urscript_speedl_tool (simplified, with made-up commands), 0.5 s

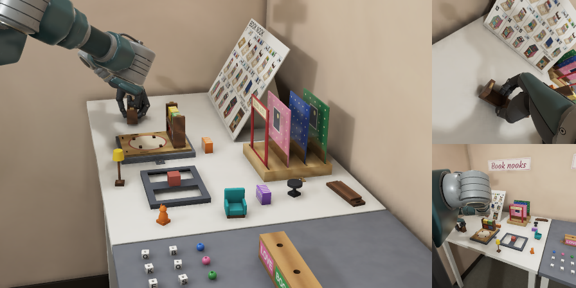R -251 643 1709, 0 100 0, 99 0 12, 27, tips 15 24 124, 24 66 126, 7 66 125, -10 41 59, -21 40 53. Base. Camera 1462, 0 40 92, 100 -1 0

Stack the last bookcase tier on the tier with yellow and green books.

speedl(in_tool([-0.118, 0.059, -0.115, 0.00, 0.00, -0.08]), a=5)
rq_move(223)
set_thumb([0.000, 0.000, 0.000])
set_index([0.000, 0.000, 0.000])
set_middle([0.000, 0.000, 0.000])
set_ring([0.000, 0.001, -0.003])
set_little([-0.002, 0.004, -0.003])
set_base([0.000, 0.000, 0.000])
